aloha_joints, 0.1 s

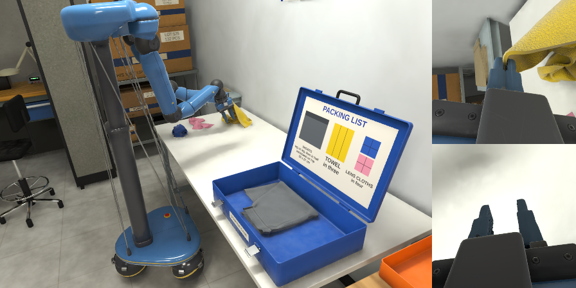R joints -19 6 104 -6 -94 -72, 515 -94 209, 30 0 -95, 95 -1 30, 36. L joints -8 22 56 -71 -52 -1, 689 294 190, 65 66 -38, -26 -27 -93, 4. Torso joints 838. Base. Camera -167 -1623 850, 32 84 -43, 92 -39 -7
[-0.148, 0.379, 0.974, -1.248, -0.916, -0.014, 0.05, -0.323, 0.110, 1.816, -0.101, -1.634, -1.263, 0.38, 0.838, 0.000, 0.000, 0.000]

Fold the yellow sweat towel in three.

[-0.148, 0.382, 0.963, -1.253, -0.913, -0.006, 0.05, -0.323, 0.109, 1.811, -0.101, -1.629, -1.262, 0.38, 0.842, 0.000, 0.000, 0.000]
